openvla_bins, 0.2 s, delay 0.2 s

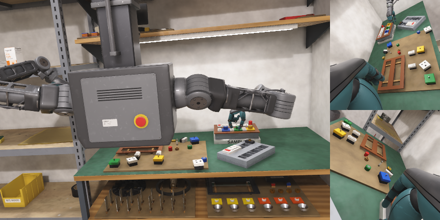R 377 89 1452, -5 96 29, -92 -15 36, 13, tips 15 27 125, 15 67 126, 6 43 74, -10 40 66. L -469 -29 1334, 7 97 22, -91 15 -38, 96, tips 15 12 123, 21 -106 124, 4 -106 125, -13 -107 122. Base. Camera 538, -8 -97 -21

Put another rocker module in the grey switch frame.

86 130 149 148 76 126 35 128 128 128 128 128 128 128 128 128 128 128 128 128 128 128 128 128 128 255 128 128 128 128 128 128 128 128 128 128 128 128 128 128 128
